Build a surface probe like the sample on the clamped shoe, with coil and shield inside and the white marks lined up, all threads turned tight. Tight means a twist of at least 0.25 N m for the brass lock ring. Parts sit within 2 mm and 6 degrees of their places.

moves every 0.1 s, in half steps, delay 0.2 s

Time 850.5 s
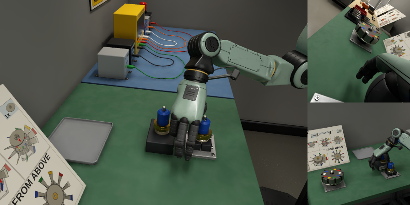C531 R526613394500600500465500406080t513510649i531609650m509609650r487549580e614576442

R547502511t509493500
R547500492t511498501
R542500478t511503501
R528500462t510506501
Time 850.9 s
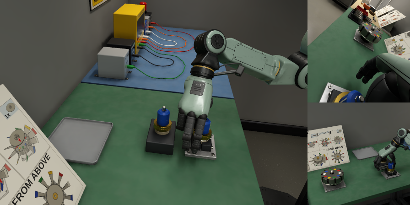C531 R533613399500600500465500406095t513495647i531609650m509609650r487549580e622578444

R513500453t505509501
R494500453t500510501
R478500460t497510501
R464500474t494509501
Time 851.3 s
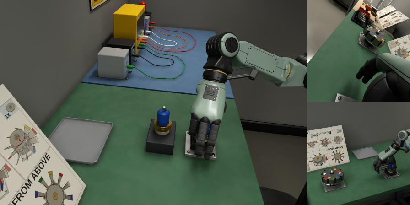C531 R539613391500600501464501407093t527497648i531609650m509609650r487549580e623578443

R457500488t492507500
R455500506t490502500
R458500522t490499499
R471500535t491495499
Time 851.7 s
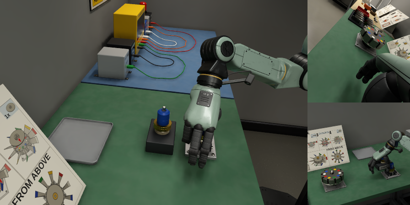C531 R531613386501600501464501407081t525510649i531609650m509609650r487549580e615577440

R486502543t494492499
R502502546t497490500
R518502544t500489500
R533500533t504489500
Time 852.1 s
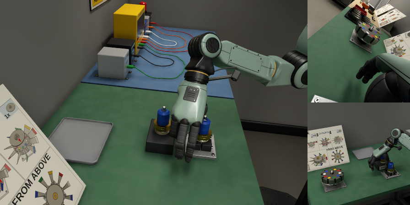C531 R525613393500600500465500407079t514511648i531609650m509609650r487549580e613576442

R544500520t506492500
R548500503t509495500
R546500486t511500501
R535502469t511505501
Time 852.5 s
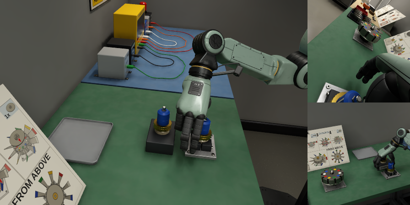C531 R531613399500600500465500406092t511498648i531609650m509609650r487549580e619577444

R522500456t508508501
R502500454t503511501
R486500456t499511501
R471500467t495510501
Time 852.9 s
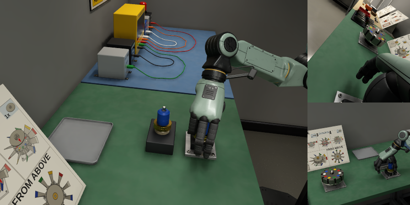C531 R539613394500600501465501406095t525495648i531609650m509609650r487549580e625578444

R460500480t493508500
R454500496t491504500
R455500512t489500500
R463500529t490496500
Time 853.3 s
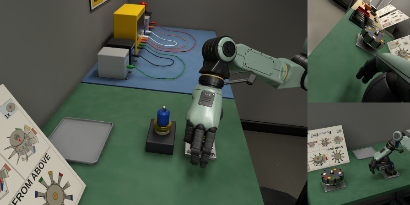C531 R532614386501600501464501407081t526509649i531609650m509609650r487549580e616577440

R476500542t492493499
R494502546t495491499
R512502545t499490499
R526500539t502490500
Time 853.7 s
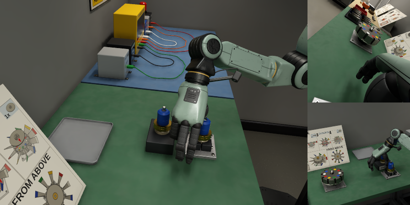C531 R525613392500600500464500407080t515510649i531609650m509609650r487549580e613576442

R538500528t505491500
R547502511t508493500
R548502499t511497500
R535500507t513501501
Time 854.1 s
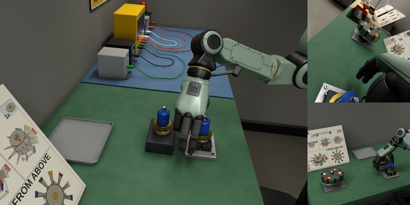C531 R531614399500600500465500406091t510499647i531609650m509609650r487548580e620578444

R522498522t513504501
R509498531t505505501
R499500532t499504501
R498500522t496503500
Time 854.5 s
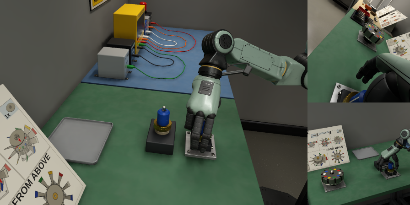C531 R537613401500600500465500406092t522498648i531609650m509609650r487549580e625578445

hold
R500500498500500500500t498501500
R500500498
Rt500503500i500498500m500498500
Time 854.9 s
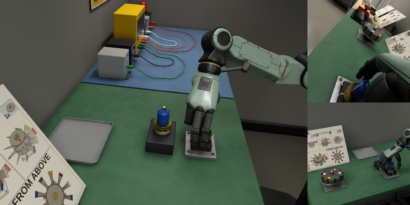C531 R537613406500600500465500407088t520503648i531609650m509609650r487548580e625579446

Rt500506500i500495500m500495500
Ri500495500
Rt500506500i500495500m500495500
Rt500505500i500495500m500495500
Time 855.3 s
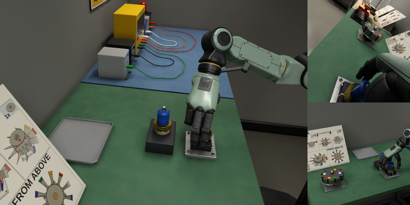C531 R537613406500600500464500407080t520507648i531606650m509606650r487549580e625579446

Rt500505500i500495500m500495500
Rt500505500i500495500m500495500
Rt500504500i500495500m500495500
Rt500504500i500495500m500495500
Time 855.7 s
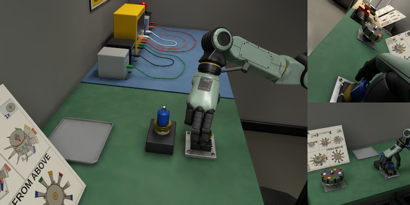C531 R537613406500600500464500407069t520512649i531600650m508600650r487549580e625579446

Rt500504500i500495500m500495500
Rt500504500i500495500m500495500
Rt500504500i500495500m500495500
Rt500504500i500495500m500495500
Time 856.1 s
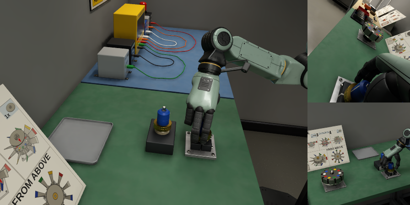C531 R537613406500600500464500407058t520517648i531594650m508594650r487549580e625579446

Rt500504500i500495500m500495500
Rt500504500i500495500m500495500
Rt500499500i500499500m500499500
Rt500509499i499496499m500496499r500500499
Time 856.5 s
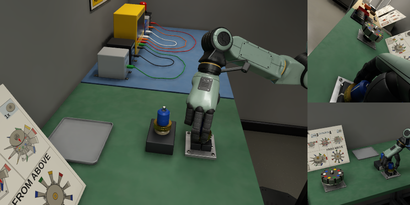C531 R537613405500600500464500407048t520521649i531589650m508589650r487549580e625579446

Rt501519497i499492498m499492497r500500496
Rt502526494i499488497m499488496
Rt502524495r500500496
Rt502525494i499486497m500487496r500500497
Rr500500497
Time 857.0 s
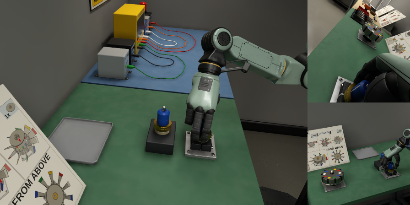C531 R537613406500600500465500406044t520524648i531587650m508587649r487549576e625579446

Rr500500497
R500498500500504500500r500501497
R500498500500522500500
R500500500500542500500r500501497
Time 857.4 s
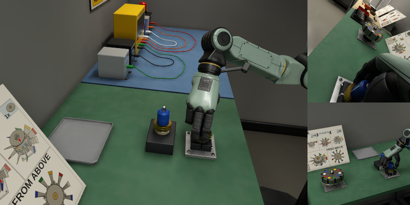C531 R537613406500600500463500407044t520524648i532587650m508587649r487549572e625579446

R500500500500550502500
R500498500500552502500
R498498500500552500500t506525495r500501498
R498500502500552500500
